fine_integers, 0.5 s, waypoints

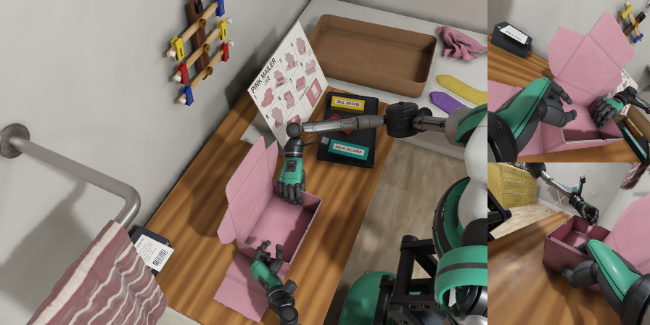R 478 -105 28, -33 24 -91, 0 97 26, 1, tips 21 44 120, 21 61 125, 5 59 124, -12 57 121, -28 65 108. L 496 119 90, 3 -97 -24, -100 -2 -5, 6, tips 15 -32 125, 15 -62 126, 6 -44 74, -10 -40 66, -21 -39 60. Base. Camera 323 652 1195, 26 -56 -79, -93 -38 -4
47781,-10457,2848,578,-27792,-3638,149,2122,4390,11988,2091,6148,12458,456,5930,12378,-1242,5736,12057,-2762,6459,10848,49597,11868,8995,13800,-14096,11390,550,1487,-3210,12456,1528,-6167,12593,605,-4353,7400,-1003,-4028,6607,-2116,-3912,5961,0,0,0

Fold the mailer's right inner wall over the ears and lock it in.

46704,-10710,865,45,-27047,-3514,28,2028,6610,10762,2008,4179,11664,475,5168,12000,-1221,5501,11961,-2762,6429,10845,49938,11914,11106,13856,-14092,11308,583,1557,-3171,12464,1516,-6159,12592,594,-4344,7374,-1010,-4025,6613,-2082,-3917,5971,19,5,1
